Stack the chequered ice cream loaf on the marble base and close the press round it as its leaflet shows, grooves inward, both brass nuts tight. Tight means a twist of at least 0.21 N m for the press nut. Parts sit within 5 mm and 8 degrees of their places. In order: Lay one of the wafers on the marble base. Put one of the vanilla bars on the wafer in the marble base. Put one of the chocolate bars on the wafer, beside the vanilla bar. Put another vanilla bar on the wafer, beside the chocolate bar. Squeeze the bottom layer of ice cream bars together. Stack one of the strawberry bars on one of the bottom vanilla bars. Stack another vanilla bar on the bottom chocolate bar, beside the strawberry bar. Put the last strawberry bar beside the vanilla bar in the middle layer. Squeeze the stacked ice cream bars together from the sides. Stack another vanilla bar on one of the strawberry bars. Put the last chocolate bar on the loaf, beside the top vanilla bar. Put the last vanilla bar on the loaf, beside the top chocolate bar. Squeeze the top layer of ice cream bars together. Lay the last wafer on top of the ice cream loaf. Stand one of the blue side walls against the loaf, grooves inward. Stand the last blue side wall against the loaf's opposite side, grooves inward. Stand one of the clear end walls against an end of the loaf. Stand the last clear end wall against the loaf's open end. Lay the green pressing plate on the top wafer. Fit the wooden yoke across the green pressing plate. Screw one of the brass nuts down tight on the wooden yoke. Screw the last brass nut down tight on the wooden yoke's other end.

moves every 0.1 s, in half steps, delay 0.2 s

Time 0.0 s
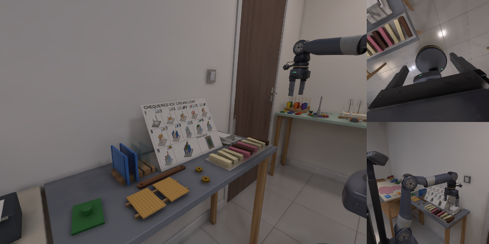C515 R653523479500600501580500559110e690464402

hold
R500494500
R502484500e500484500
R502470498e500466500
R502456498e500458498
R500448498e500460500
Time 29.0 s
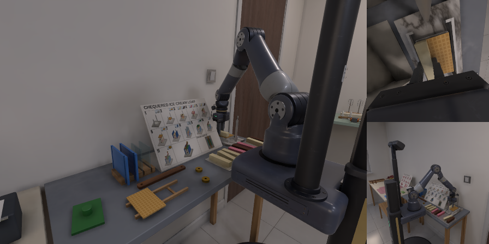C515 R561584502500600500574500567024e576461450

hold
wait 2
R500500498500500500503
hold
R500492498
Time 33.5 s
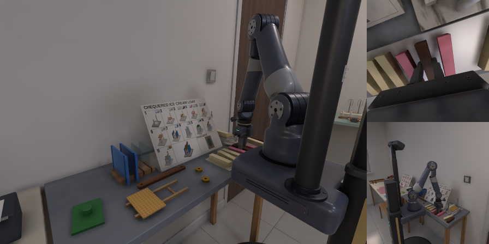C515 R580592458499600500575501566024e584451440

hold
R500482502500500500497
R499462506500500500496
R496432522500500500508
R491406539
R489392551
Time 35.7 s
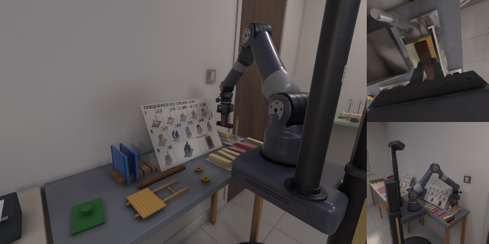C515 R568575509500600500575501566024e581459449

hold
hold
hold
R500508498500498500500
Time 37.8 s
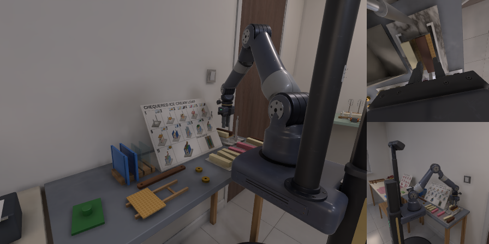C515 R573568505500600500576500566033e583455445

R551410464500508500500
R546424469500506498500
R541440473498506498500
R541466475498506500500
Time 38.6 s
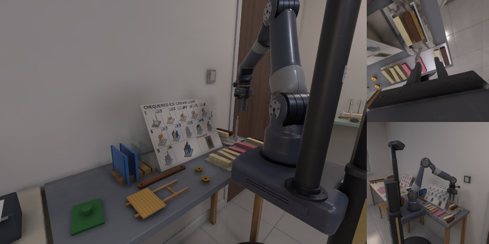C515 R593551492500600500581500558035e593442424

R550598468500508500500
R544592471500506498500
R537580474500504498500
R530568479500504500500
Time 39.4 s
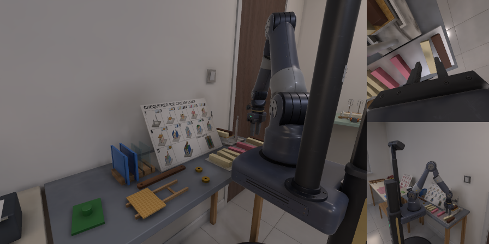C515 R607583483500600500585500553035e601451440

hold
hold
hold
hold
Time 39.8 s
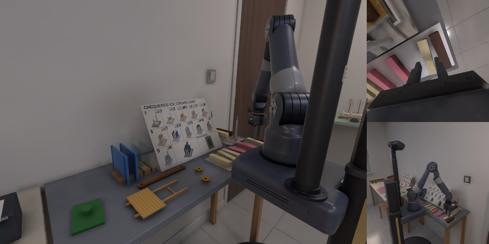C515 R608584482500600500585500552035e601452441

hold
R500512500500500502497
R500524500500500502496
R500532498
R500532498
R500524500
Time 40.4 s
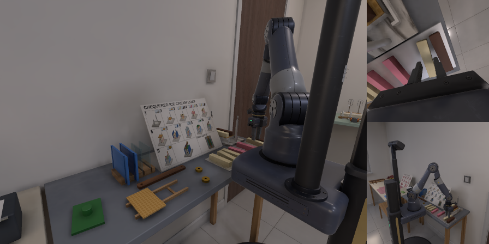C515 R608588482500600500585501552031e602454444

R500514500502500500497
hold
R500500498500500500497
hold
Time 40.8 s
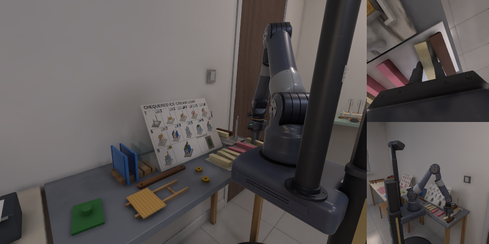C515 R608592482499600500585500552028e603457447

R500500498500500500497
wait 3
R498486500
R496468501
R488446510500498500500
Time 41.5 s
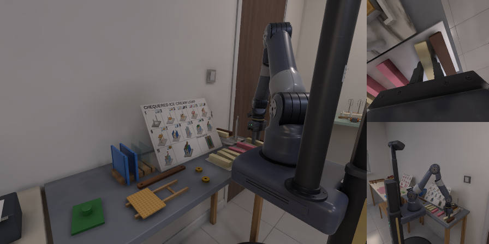C515 R608590482499600500585500552024e603456446

R480430521500496500500
R473426528500496500500
R469426529500494500500
R469440527
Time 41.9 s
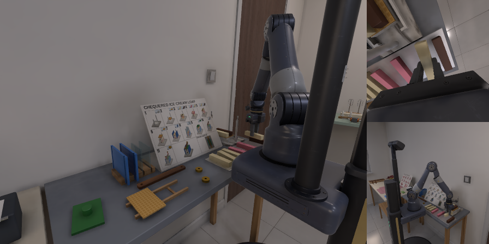C515 R603576487500600500584500555024e599449438

R471458528500496500500
R466482535500494500500
R458502542500492500500
R444520555500492500500
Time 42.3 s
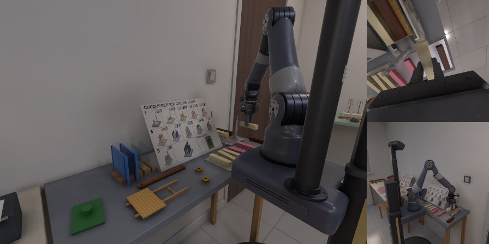C515 R597568493500600500582500558024e595448435

R432528564500490500500
R435528562500490500500
R444522555502492502500
R454518543502492502500
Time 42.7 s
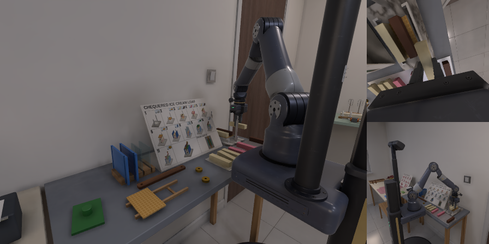C515 R583573506500600499578500563024e588455446

R464514532500494500500
R476510522500496500500
R488504512502498500500
R495500503
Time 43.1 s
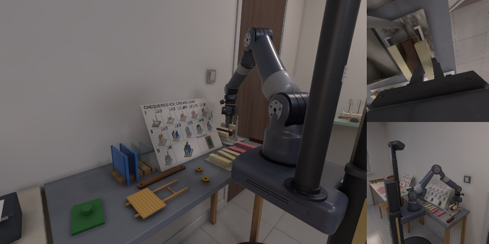C515 R575577514500600499575500567024e584461452

hold
hold
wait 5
R502510498
R500522498
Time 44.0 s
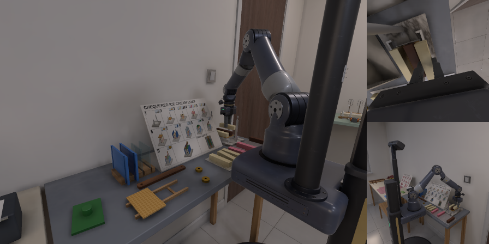C515 R574577515500600500574500567024e584462452

R500530498
R499530496
R491520490
R486506485
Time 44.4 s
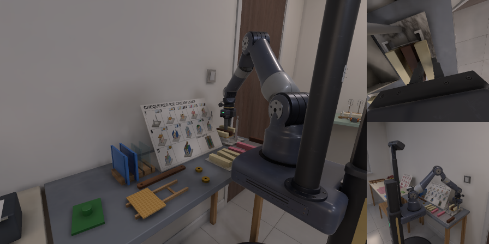C515 R574584514500600500574500567024e583464455

R486502485
R491502490
hold
hold
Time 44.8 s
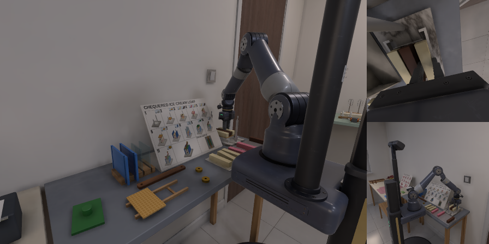C515 R572584512500600500574500567024e582464454

hold
R500500498500500500504
hold
R500492498
R500480498
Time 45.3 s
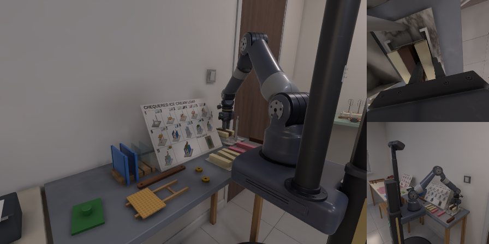C515 R571585512500600500574500567028e582464454

R500474498
R498476498
R490484488
R477492478
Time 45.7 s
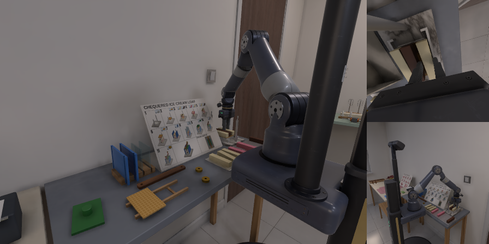C515 R571580512500600500574500567028e582462452

R474498475500500500540
R479500478500500500540
R488498486500500500540
R495498495500500500540
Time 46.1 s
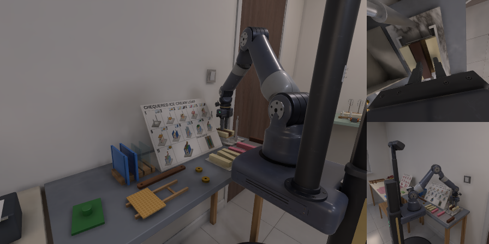C515 R566579507500600500574500567039e579460450

R500500498500500502540
R502500498500500502539
hold
hold
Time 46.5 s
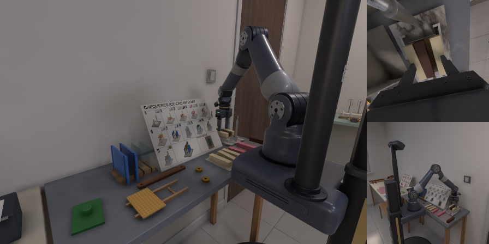C515 R566579507499600500574500567075e579460449

R500498500
hold
R500506498
R500516498
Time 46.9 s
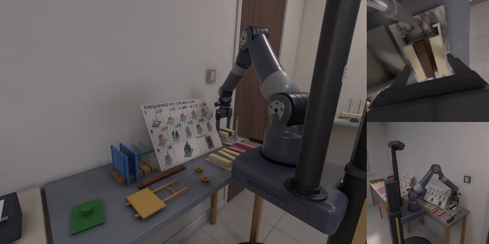C515 R566579507499600500574500567096e579460449

R500522498
R502522498
R500516498500500500497
R498506498500500500496
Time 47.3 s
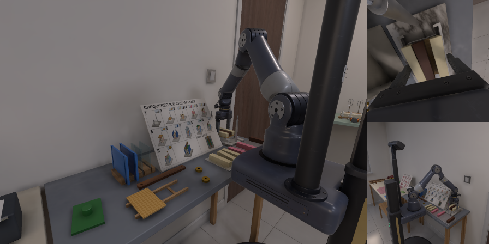C515 R566584507499600500574500567096e579462452

hold
R500498498500500500497
hold
R500498498500500500497
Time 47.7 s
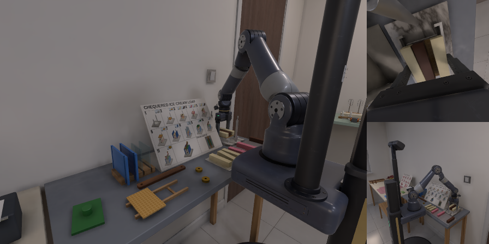C515 R565585506499600500574500567089e578462452

hold
R500500498500500500497
hold
R502498498500500500497
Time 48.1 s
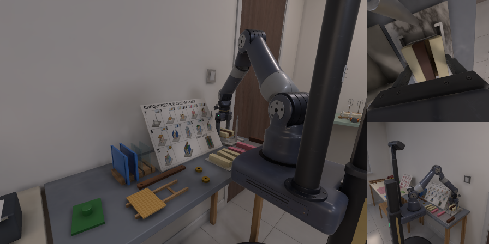C515 R565585506500600500574500567083e578462452

R502498498
R500498498500500500497
R500500500
R500500500500500500497
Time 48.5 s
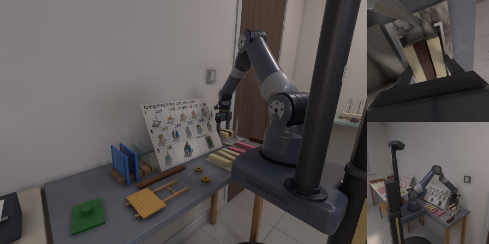C515 R565584506500600500574500567077e578462452

hold
R500498498500500500497
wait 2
R502498498500500500509
hold
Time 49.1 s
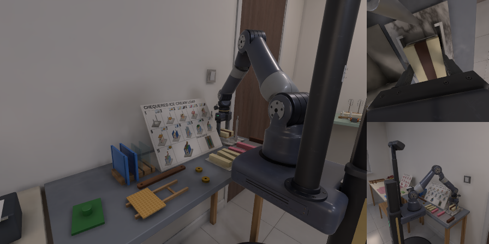C515 R565585506500600500574500567074e578462452

hold
hold
R500492500
R500478500
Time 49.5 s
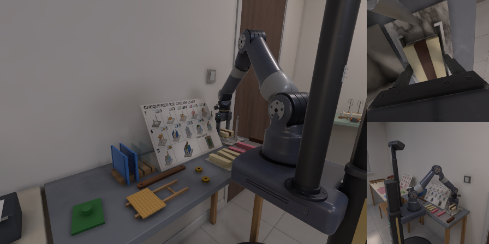C515 R565584506500600500574500567083e578462452

R503466492
R511462484
R522460463
R537458439
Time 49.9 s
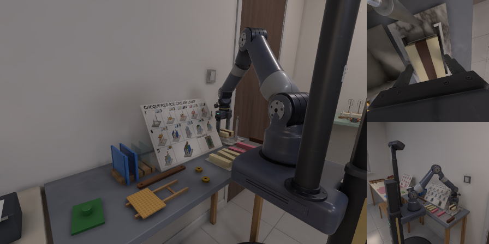C515 R566579505500600500574500567083e579458448

R549458417
R557464406
R559482405
R556510408
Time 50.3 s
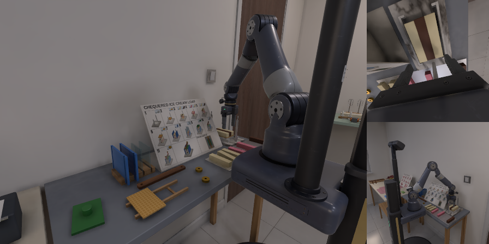C515 R574571491500600500574500567083e586447434

R546534419
R537546437
R528548452500500500460
R520544467500500500460
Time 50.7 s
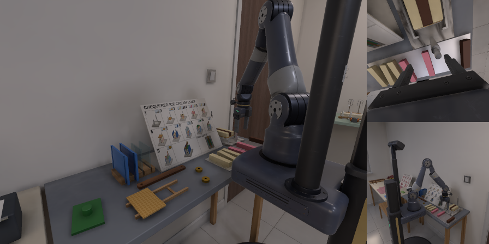C515 R585574473500600500574500567083e590444429

R514532478500500500460
R509520485500500500467
R504510490
R503504496
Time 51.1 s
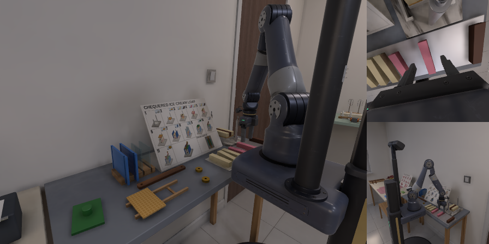C515 R589583466499600500574501567056e591446433

hold
hold
hold
hold
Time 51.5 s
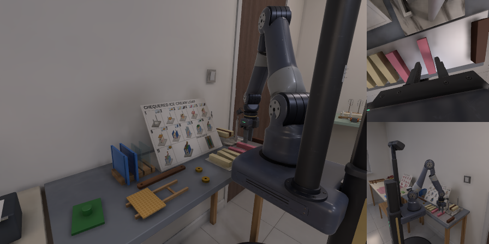C515 R590584465499600500575500567037e591447434

hold
hold
R498500502
hold
R500500500
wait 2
R500512500500500498497
R500526502500500498496
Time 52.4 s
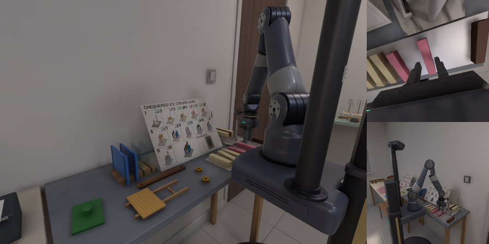C515 R590584466500600500575500567035e591447434

R498532502
R500532500500500500497
R500524498
R500514498500500500497
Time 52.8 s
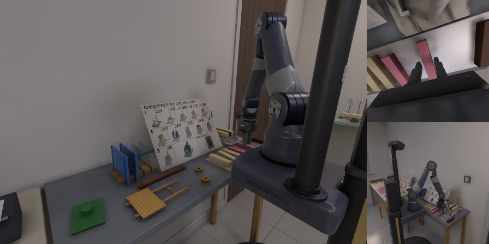C515 R589591466500600500575500567030e591451441

R500506500
R500502500500500500497
hold
R500500498500500500497
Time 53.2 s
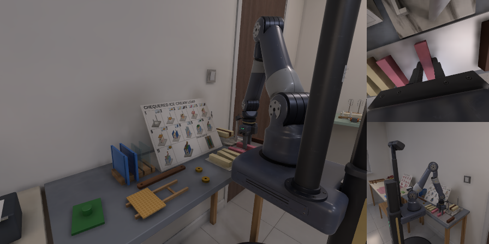C515 R589592466500600500575500567024e590453443

hold
hold
hold
R500486500
R500466502
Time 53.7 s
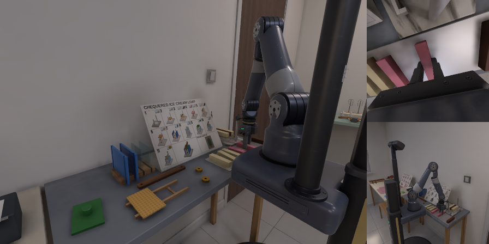C515 R589592466500600500575500567023e590453443

R495438507
R487414516
R482398523
R477392529
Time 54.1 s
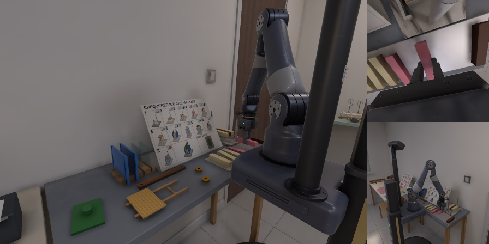C515 R587577468500600500574500567023e590445431

R472394536
R466398545
R458420556
R451448563
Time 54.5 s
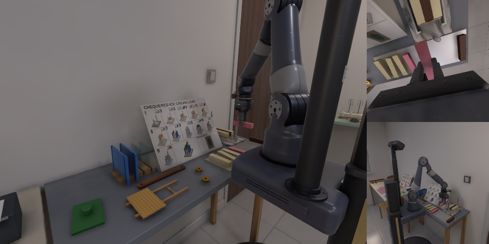C515 R582557475500600500575500567023e590439416

R445490570
R445526572
R450556565
R456574555
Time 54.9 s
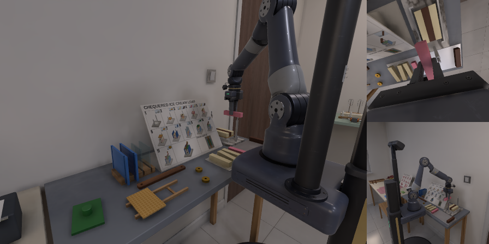C515 R570553490501600499575500567023e585443425

R469576541
R477568529
R484554520
R489542514
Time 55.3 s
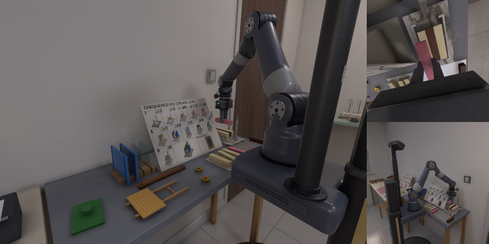C515 R562568500501600499575500567023e579452440

R494528509
R497518504
hold
hold
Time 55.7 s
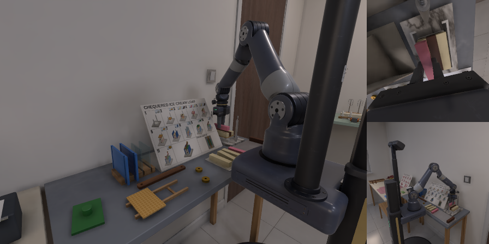C515 R561575502500600500575500567023e577457445

hold
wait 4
R502504498500498500500
R502510498
R500512498
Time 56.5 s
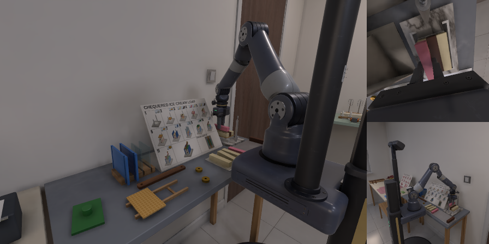C515 R561576502500600500574500567023e577457445

R500508500
R500504500
hold
hold
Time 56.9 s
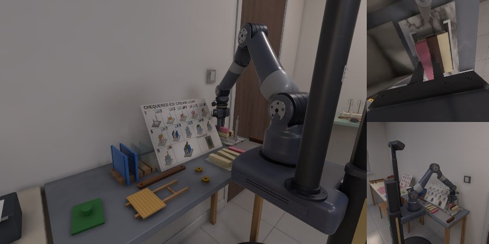C515 R561578502500600500574500567023e576458447

hold
R500498498502500500505
hold
hold
hold
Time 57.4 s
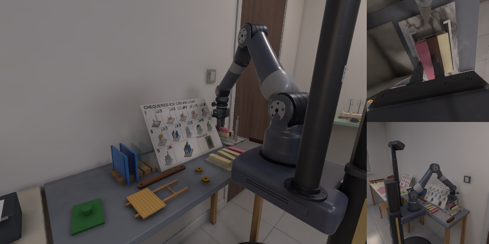C515 R561578502500600500574500567028e576458446

R502492498
R502478498
R502466498
R501464496
R501470480500500502500
